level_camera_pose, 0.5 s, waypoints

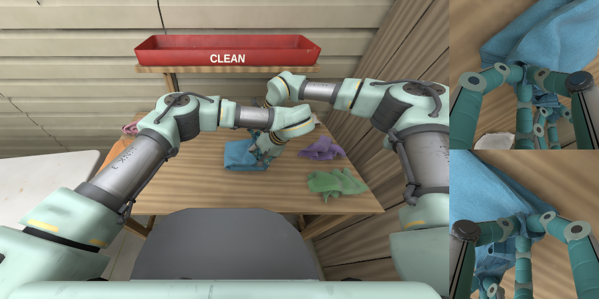R 140 455 486, -17 98 11, 98 17 -1, 4, tips 0 -10 143, 9 5 143, -8 4 142. L 135 455 376, -17 94 31, -98 -18 1, 3, tips 0 10 144, 8 -4 144, -9 -5 144. Base. Head 0 48. Camera 539, 0 75 67, 100 0 0
R535614372483598511598517499004t500500500i500500500m500500500 L534614344483594531402482501003t500500500i500500500m500500500 B500500500 E500500

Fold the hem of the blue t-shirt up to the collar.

R540623371476597507597524500028t500525482i468482470m530483473 L538623343477592531403475501000t500489494i484509490m515509490
